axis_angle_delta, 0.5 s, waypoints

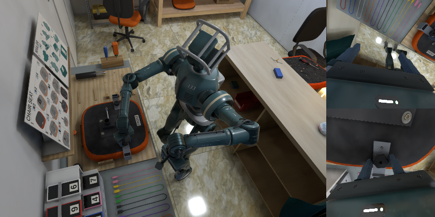R 528 13 115, 1 0 -100, -100 -7 -1, 50. L 449 366 385, 0 0 -100, 0 -100 0, 110. Base. Camera 732 640 1277, -37 -50 -78, -85 52 7

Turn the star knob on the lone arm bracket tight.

right position: 0.0 0.0 0.0; rotation: 0.00 0.01 1.00 63.0
left position: 0.0 0.0 0.0
base: 0.0 0.0 0.0
